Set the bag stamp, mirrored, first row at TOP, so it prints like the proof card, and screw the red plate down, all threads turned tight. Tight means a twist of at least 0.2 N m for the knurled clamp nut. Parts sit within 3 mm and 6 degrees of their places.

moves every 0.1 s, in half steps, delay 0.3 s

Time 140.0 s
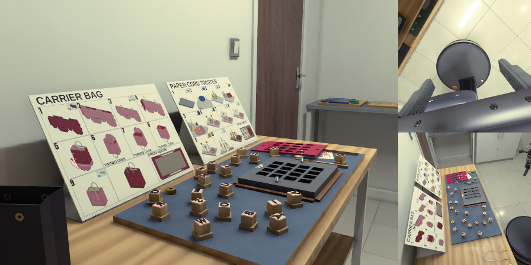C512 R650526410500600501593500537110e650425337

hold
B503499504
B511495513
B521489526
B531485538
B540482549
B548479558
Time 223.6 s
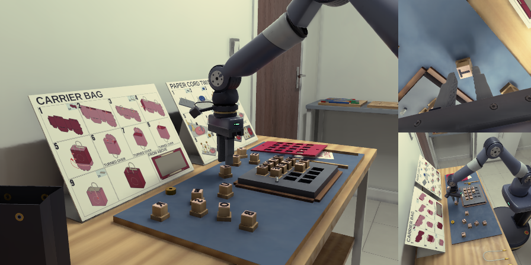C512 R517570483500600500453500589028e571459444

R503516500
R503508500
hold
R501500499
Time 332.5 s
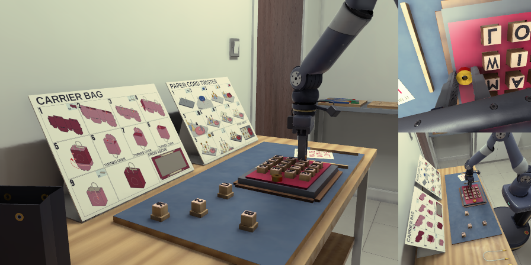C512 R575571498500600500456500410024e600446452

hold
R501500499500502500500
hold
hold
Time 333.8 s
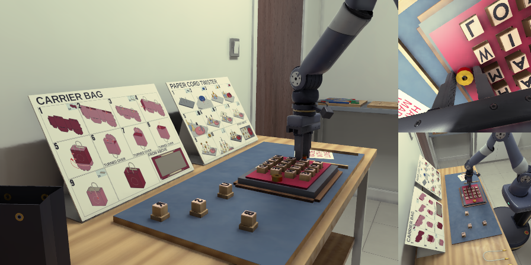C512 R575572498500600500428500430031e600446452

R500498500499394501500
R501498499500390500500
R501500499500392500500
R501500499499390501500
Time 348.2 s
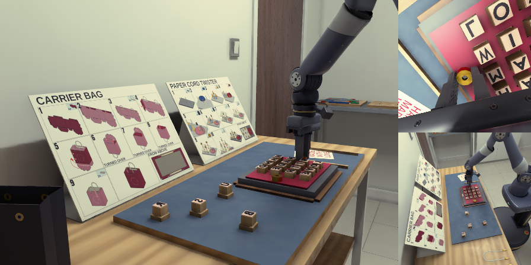C512 R575572498500600500427500431024e600446452

R500498500500500500510
R500498500500500500507
hold
R501500499
R501500499500484500500
R501500499500458500500
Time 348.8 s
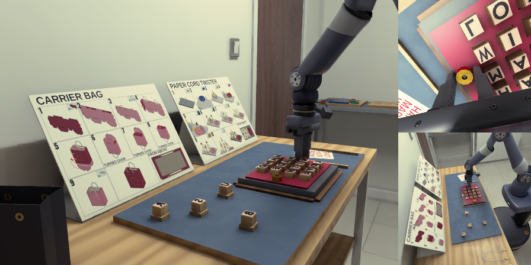C512 R575572498500600500427500431031e600446453

R501500499499430501500
R501500499499408501500
R501498499500396500500
R500498500500392500500
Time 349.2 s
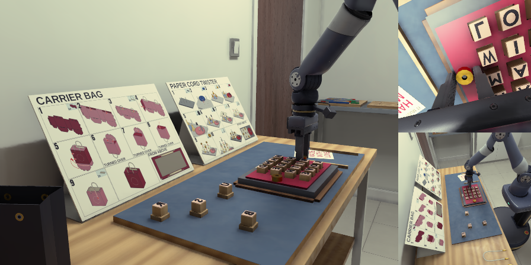C512 R575572498500600500444500417031e600446453

R500498500499390501500
R501500499499390501500
R501500499500392503500
R501498499501392501500
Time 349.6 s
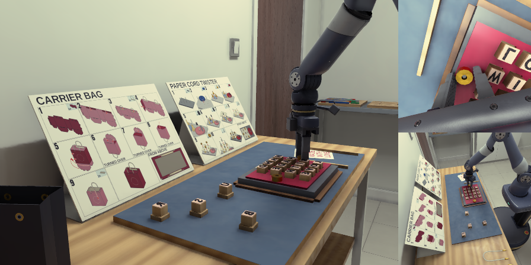C512 R575572498501600500520500402031e600446453

R501498499500390500500
R500500500500390500500
R501500501499390501500
R501498499499392501500
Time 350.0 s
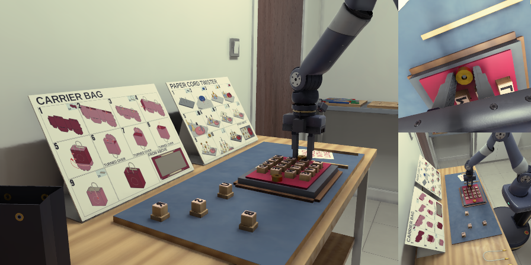C512 R575572498500600500586500448031e600446452

R501498499500390500500
R501500499500392500500
R500500500499392501500
R500500500499390501500
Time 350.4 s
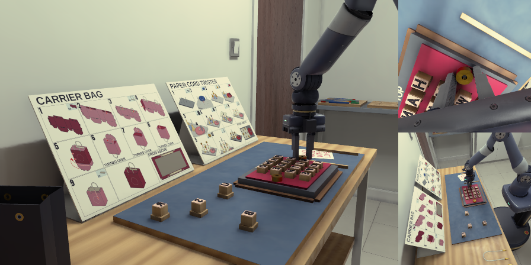C512 R575572498500600500596500529031e600446452

R501498499501390501500
R501498499501390501500
R501498499500390500500
R500500500500392500500
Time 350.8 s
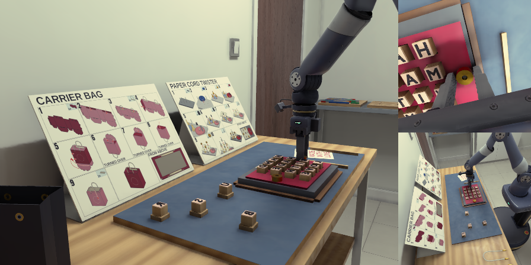C512 R575572498500600500544500590031e600446453

R500500500500390500500
R501500499500390500500
R501498499499390501500
R501498499499392501500
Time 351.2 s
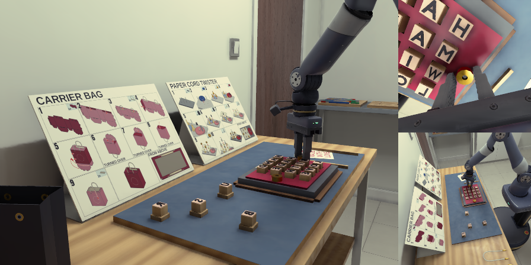C512 R575572498500600500462500593031e600446452

R500498500500402500500
R500500500500418500500
R501500499501446501500
R503500500501476501500
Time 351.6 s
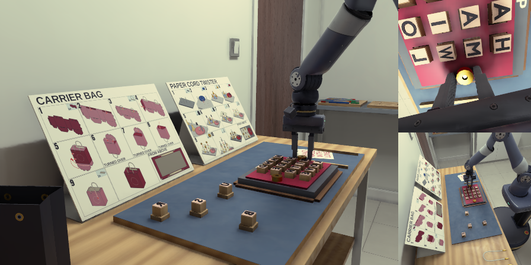C512 R575572498500600500406500535031e600446453

hold
hold
hold
R500498497500500500469
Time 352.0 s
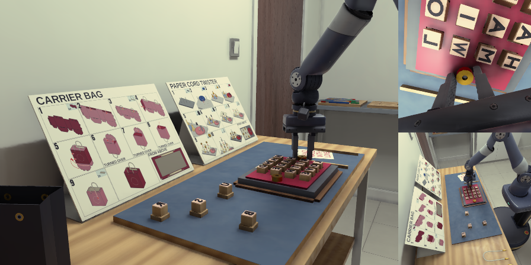C512 R575572498500600500400500502031e600446452

hold
hold
hold
hold
hold
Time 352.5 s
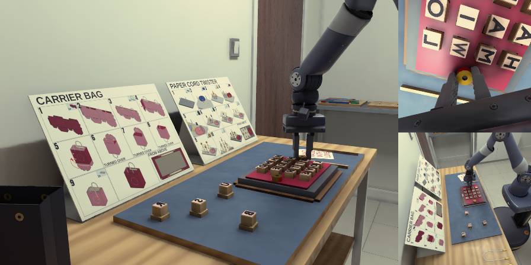C512 R575572498500600500400500503024e600446452

R500500500500516500500
R500500500500542500500
R500500500500568500500
R501500501500592500500
R501500501500606500500
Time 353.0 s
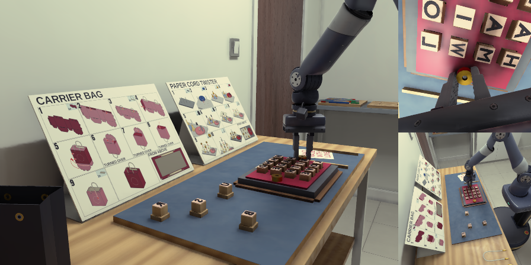C512 R575572498500600500401500512024e600446452

R503500500500610500500
R503500500500608500500
R503500500499608499500
R503500500499610499500
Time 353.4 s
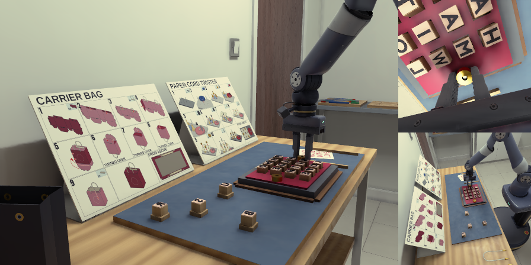C512 R575572498500600500432500574024e600446452

R503500500499608499500
R501500499499608499500
R503500497500610497500
R503500497499610499500
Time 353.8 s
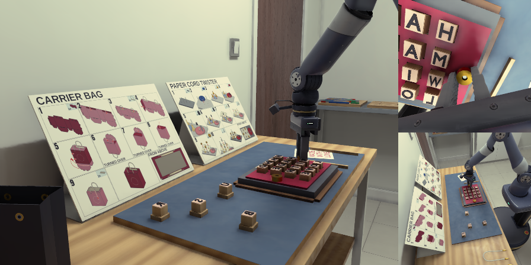C512 R575572498499600500509500600024e600446453

R503500497499608499500
R503500497499610499500
R503500497499612499500
R503500497499610499500
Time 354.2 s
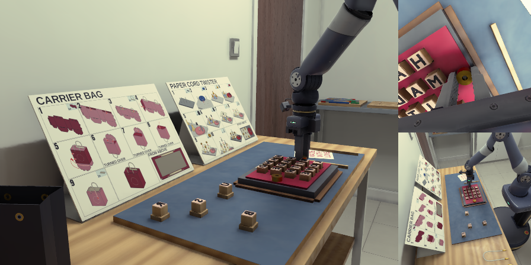C512 R575572498500600501579500561024e600446452

R501500496499608499500
R501500496499610499500
R500500497499610499500
R500500497499610499500
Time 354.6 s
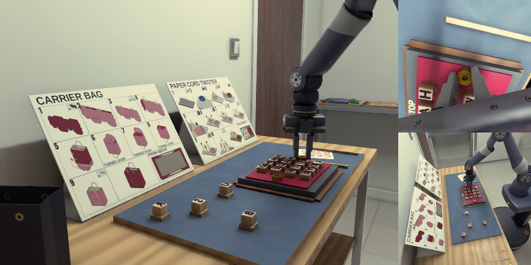C512 R575572498500600501600500492024e600446453

R500500497499608499500
R500500497499608499500
R500500497499608499500
R500500497499610499500
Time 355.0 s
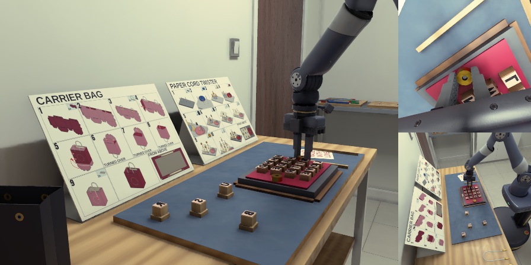C512 R575572498500600501552501415024e600446453

R499500499499612499500
R499500499499600499500
R499500499500580500500
R500500500500556500500
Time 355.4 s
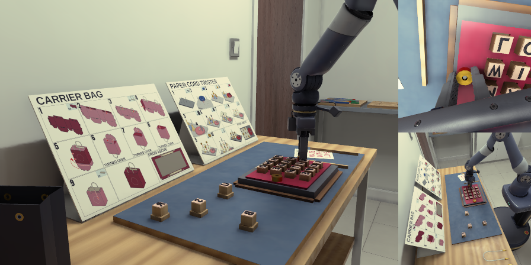C512 R575572498500600501483501402024e600446453

R500500500500526500500
hold
hold
R500500500500500500510
